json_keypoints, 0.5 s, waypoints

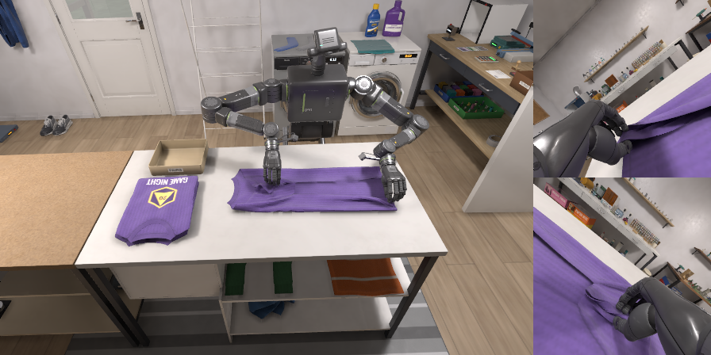R 494 -220 39, 23 0 -97, 97 0 23, 12, tips 15 34 124, 21 61 125, 4 61 125, -12 61 121, -28 63 109. L 616 237 33, 55 0 -84, -84 1 -55, 15, tips 15 -32 124, 21 -62 125, 4 -61 125, -13 -62 122, -28 -64 109. Base. Camera 1496 -255 925, -76 -1 -65, 2 100 -3
{"right": {"points": [466.1, -219.8, 156.0, 478.7, -219.5, 35.6, 509.6, -219.6, 43.0], "thumb": [14.9, 34.1, 123.8], "index": [20.8, 60.9, 125.2], "middle": [4.2, 60.8, 125.2], "ring": [-12.4, 61.2, 121.4], "little": [-28.0, 63.1, 109.4]}, "left": {"points": [550.3, 237.8, 133.0, 601.5, 237.5, 23.1, 630.6, 237.4, 42.1], "thumb": [14.8, -31.6, 124.2], "index": [21.0, -61.5, 125.1], "middle": [4.1, -61.0, 124.9], "ring": [-12.7, -61.9, 121.6], "little": [-28.0, -63.7, 109.5]}, "base": [0.0, 0.0, 0.000]}

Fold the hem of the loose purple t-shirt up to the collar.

{"right": {"points": [469.8, -220.0, 161.5, 467.8, -219.5, 39.4, 512.5, -219.5, 47.1], "thumb": [14.9, 25.6, 124.0], "index": [20.8, 67.8, 125.4], "middle": [4.2, 67.9, 125.1], "ring": [-12.4, 68.9, 121.4], "little": [-27.9, 70.9, 109.4]}, "left": {"points": [580.4, 237.3, 144.5, 594.5, 237.6, 22.8, 641.6, 237.3, 38.4], "thumb": [14.7, -23.6, 124.2], "index": [21.1, -70.6, 125.1], "middle": [4.0, -70.2, 125.0], "ring": [-12.7, -70.7, 121.6], "little": [-27.3, -72.8, 109.5]}, "base": [0.3, 0.0, 0.000]}
